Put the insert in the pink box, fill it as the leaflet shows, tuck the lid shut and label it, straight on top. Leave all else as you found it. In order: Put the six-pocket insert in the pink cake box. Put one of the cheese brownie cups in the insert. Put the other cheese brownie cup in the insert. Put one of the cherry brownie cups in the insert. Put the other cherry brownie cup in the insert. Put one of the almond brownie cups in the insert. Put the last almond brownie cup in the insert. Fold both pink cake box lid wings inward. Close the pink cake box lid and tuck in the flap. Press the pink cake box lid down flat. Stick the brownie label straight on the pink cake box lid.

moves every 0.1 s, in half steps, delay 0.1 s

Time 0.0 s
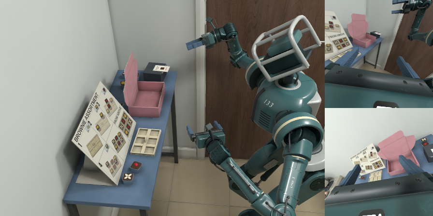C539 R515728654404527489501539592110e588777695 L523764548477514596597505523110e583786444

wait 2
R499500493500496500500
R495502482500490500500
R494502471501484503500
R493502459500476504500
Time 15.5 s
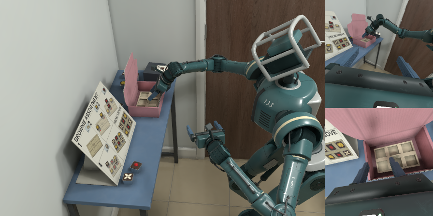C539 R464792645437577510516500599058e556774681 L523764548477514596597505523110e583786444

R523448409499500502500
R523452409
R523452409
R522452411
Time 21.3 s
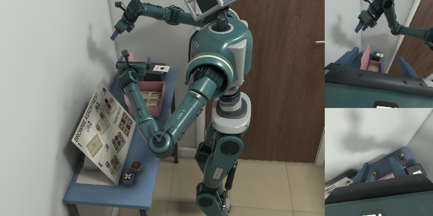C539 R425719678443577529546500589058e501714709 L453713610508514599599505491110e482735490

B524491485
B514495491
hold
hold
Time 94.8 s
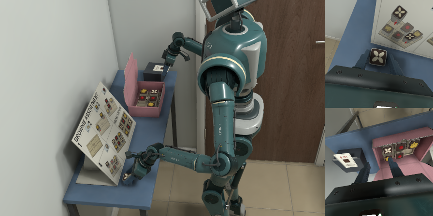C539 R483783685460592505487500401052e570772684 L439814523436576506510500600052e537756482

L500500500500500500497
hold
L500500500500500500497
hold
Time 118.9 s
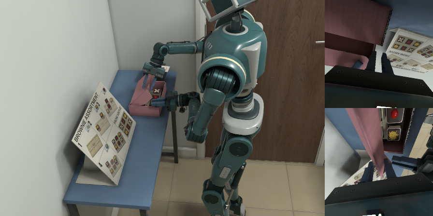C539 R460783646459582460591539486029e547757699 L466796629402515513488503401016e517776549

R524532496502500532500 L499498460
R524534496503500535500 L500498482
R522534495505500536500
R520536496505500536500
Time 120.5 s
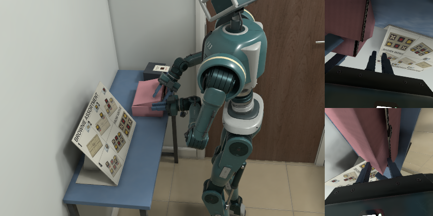C539 R473799643440571463579560488047e572761700 L466795622402514513488503401016e518777540

hold
hold
R504506500499498484500
R507500499497496470505
R507496499498494468500
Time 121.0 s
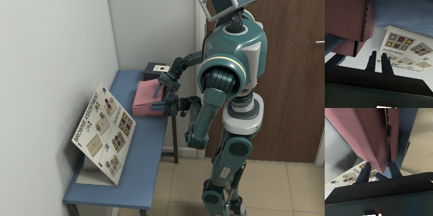C539 R474799643442572463580558488047e570761700 L466795622402514513488503401016e518777540

R508496497499496475512
R508498497498498486500
R512506499498500495503
R512516499500500504500
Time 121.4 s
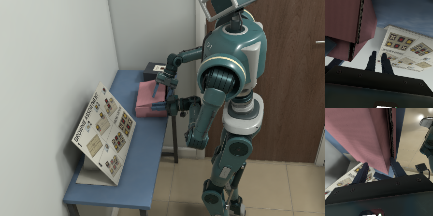C539 R475798643458581460591541489060e564760701 L466795622402514513488503401016e518777540

R512526499501500512500
R512536499502500514500
R510548498502500510500
R512558499503500504500 L497502501
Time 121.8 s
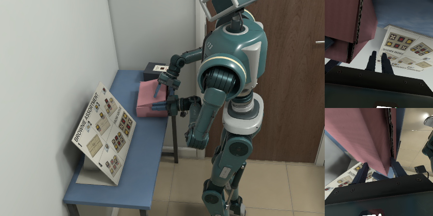C539 R477799643454579459588546489061e568759702 L467795622402514513488503401016e518777540

R512562499502500501500
R513558500
R513554500
R495500502500500500500 L497502501
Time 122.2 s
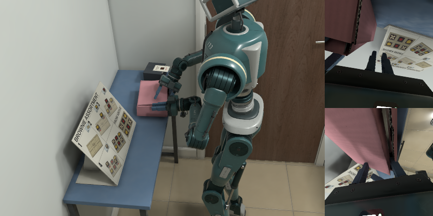C539 R477802643448575459585552489060e571760701 L467795622402514513488503401016e518777540

R495498502
R493498501498500504497
hold
hold
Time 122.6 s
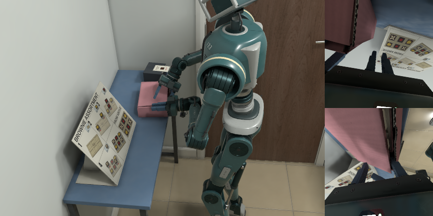C539 R476802643449576459585551489063e570760702 L466796622402514513488503401016e518777540

R500500500499500502496
R503498499502500501492
R504492500502500501495
R507490499499502502494
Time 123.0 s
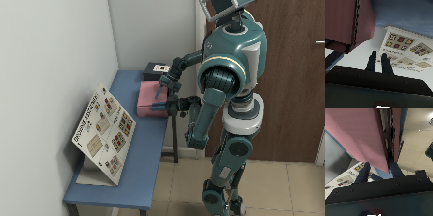C539 R477802643449576459585551489052e570760702 L466796622402514513488503401016e518777540

R509490500
R512492499500500500494
R513492500
R513492500500500500496
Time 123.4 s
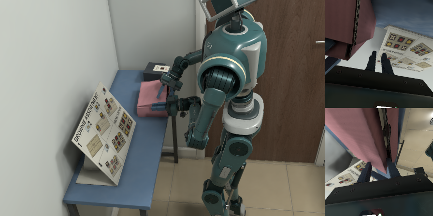C539 R478799643448575459585552489041e572759703 L466796622402514513488503401016e518777540

R513490500
R514490498
R512492499
R507496499
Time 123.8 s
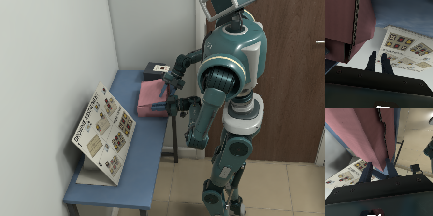C539 R482797642448575459585552489037e574758704 L466796622402514513488503401016e518777540

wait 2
R500500500
hold
R500500500499500497508
R504502500501496485500
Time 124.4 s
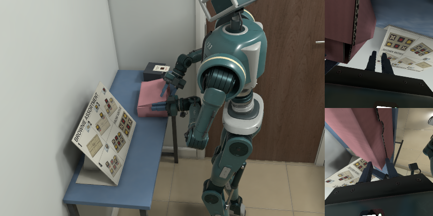C539 R483797642448575459585552489037e575757704 L466796622402514513488503401016e518777540

R509504500501492474516
R512504499500494476500
R514504498500496482517
R514508498
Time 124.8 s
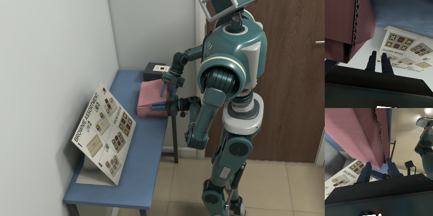C539 R484797642461582458592539492048e569757705 L466796622402514513488503401016e518777540

R512514499500500500500
R512522499501500507500
R509526500501500512500
R505528498500500513500
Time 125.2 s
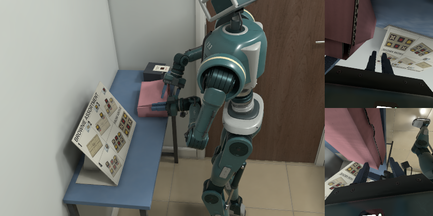C539 R486800642462582458592538492057e571756705 L466796622402514513488503401016e518777540

R503528499501500512500
R503528499500500509500
R503526499501500507500
R503516499
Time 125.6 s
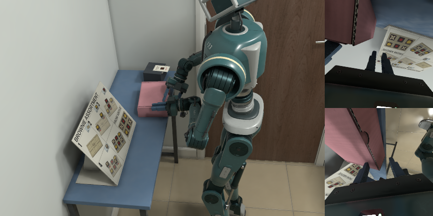C539 R487806642455579458588547493057e576757704 L466796622402514513488503401016e518777540

hold
hold
R495496506
R488488516
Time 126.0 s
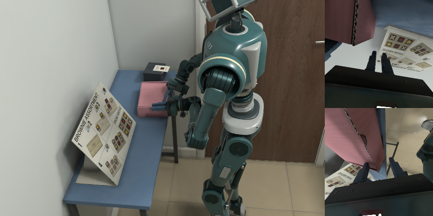C539 R487807642452578459587549493057e577758704 L466796622402514513488503401016e518777540

R476488528
R471494533
R470498526
R472500513
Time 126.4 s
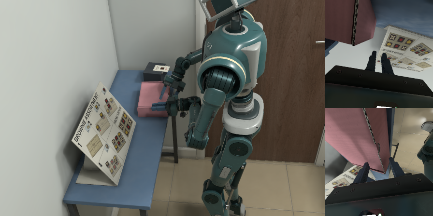C539 R482805648454578459587548493057e574756706 L466796622402514513488503401016e518777540

R471502506
R469500505
R471500506
R473500505
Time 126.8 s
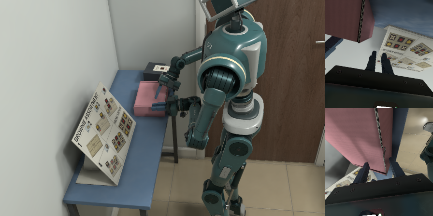C539 R476805649454578458587548493057e569756705 L466796622402514513488503401016e518777540

R483500503
hold
hold
R503496495498502510492e519506493
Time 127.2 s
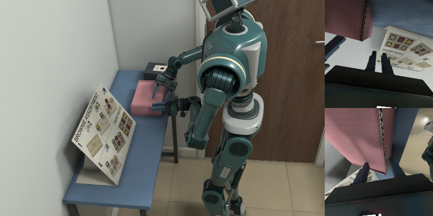C539 R473805650454578458587548493057e566757705 L466796622402514513488503401016e518777540

R503494493495504520500
R506494496494506526493
R509496509494510531500
R516498527498516532500
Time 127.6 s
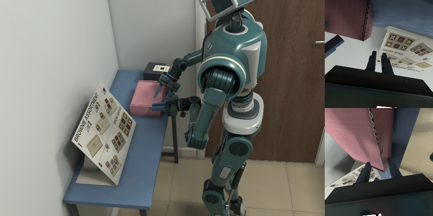C539 R474804649443571458581558489046e573758704 L466796622402514513488503401016e518777540

R522500546501520531500
R528498562505522527500
R530498581511526523500
R533496593515528520500
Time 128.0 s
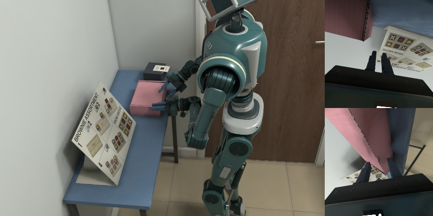C539 R479804658424556468564575480046e589756702 L466796622402514513488503401016e518777540

R536492601517528515500e582498457
R535488607518530509500
R533484608520530505500
R531478608522528501500
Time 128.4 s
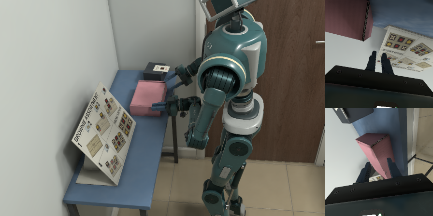C539 R487802680414550491550584478046e606755695 L466796622402514513488503401016e518777540

R528476609521526497500
R523474606519522492500
R518472602517518488500e506478520
R511474585513512486500
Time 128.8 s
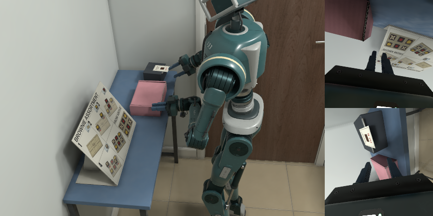C539 R493796702415551514548586483046e614751692 L466796622402514513488503401016e518777540

R506480562509508486500
R500488533
R499498511
hold
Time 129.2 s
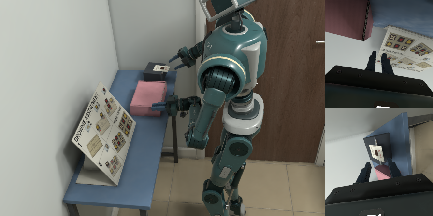C539 R495792716420556522554583485046e612746699 L466796622402514513488503401016e518777540

hold
R489510508
R476522518
R470526517
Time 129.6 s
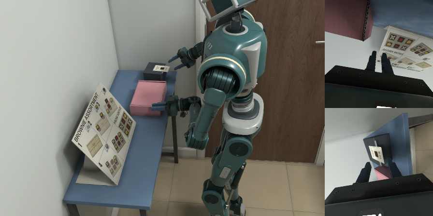C539 R493793717420556523554583485046e611746699 L466796622402514513488503401016e518777540

R468524511
R470522508
R475518506
R485512504
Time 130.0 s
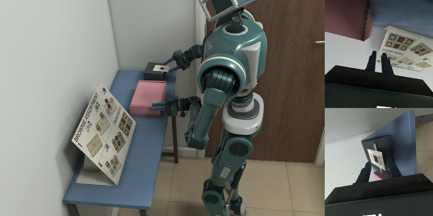C539 R486798720420556523554583485046e604750701 L466796622402514513488503401016e518777540

hold
hold
R503500499500498500492
hold
